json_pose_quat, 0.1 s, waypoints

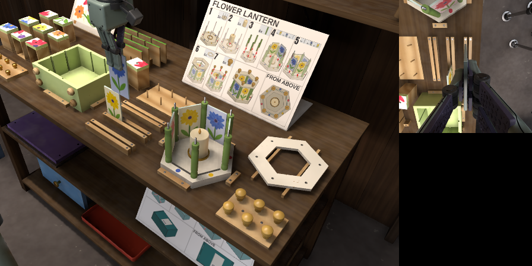R 559 -163 274, 0 1 -100, -92 40 0, 3. Camera -140 -526 701, 75 17 -64, 25 -97 4
{"arm": {"position": [0.559, -0.163, 0.274], "rotation": [0.002, -0.547, 0.837, 0.002], "gripper": 0.003}}

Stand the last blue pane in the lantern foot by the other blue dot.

{"arm": {"position": [0.525, -0.265, 0.274], "rotation": [0.000, -0.546, 0.838, -0.002], "gripper": 0.000}}
